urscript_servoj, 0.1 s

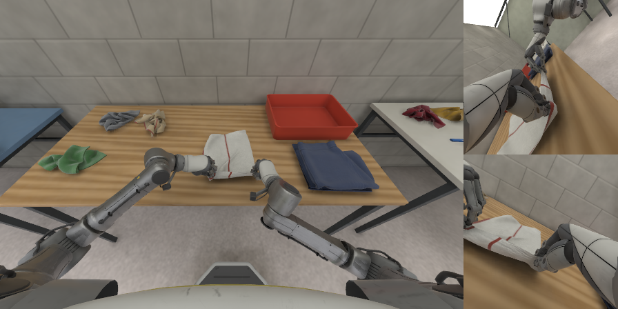R joints 9 32 -52 128 -24 -68 69, 520 -101 57, 41 19 -89, 91 1 42, 0, tips 18 47 134, 26 55 136, 9 54 136, -11 51 132. L joints 16 40 -31 126 63 -55 -37, 519 92 57, 30 -29 -91, -8 94 -33, 0, tips 17 -39 135, 25 -54 136, 9 -55 137, -12 -51 131. Torso joints 727. Base. Head 0 49. Camera 132 0 623, 66 0 -75, 0 -100 0
servoj([0.1614, 0.5539, -0.9061, 2.2253, -0.4191, -1.1785, 1.2053]) # right
rq_move(255) # right
set_thumb([0.018, 0.047, 0.134]) # right
set_index([0.026, 0.055, 0.136]) # right
set_middle([0.009, 0.054, 0.136]) # right
set_ring([-0.011, 0.051, 0.132]) # right
servoj([0.2826, 0.7018, -0.5470, 2.2077, 1.1055, -0.9522, -0.6409]) # left
rq_move(255) # left
set_thumb([0.017, -0.039, 0.135]) # left
set_index([0.025, -0.054, 0.136]) # left
set_middle([0.009, -0.055, 0.137]) # left
set_ring([-0.012, -0.051, 0.131]) # left
set_torso([0.727])
set_base([0.000, 0.000, 0.0000])
set_head([0.0013, 0.8481])

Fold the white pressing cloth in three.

servoj([0.1488, 0.5557, -0.9086, 2.2304, -0.4274, -1.1753, 1.2071]) # right
set_thumb([0.023, 0.081, 0.116]) # right
set_index([0.019, 0.032, 0.125]) # right
set_middle([0.005, 0.041, 0.129]) # right
servoj([0.2702, 0.7046, -0.5477, 2.2145, 1.1016, -0.9483, -0.6440]) # left
set_thumb([0.021, -0.077, 0.117]) # left
set_index([0.019, -0.032, 0.124]) # left
set_middle([0.005, -0.041, 0.130]) # left
set_ring([-0.012, -0.052, 0.131]) # left
set_base([0.000, 0.000, -0.0001])
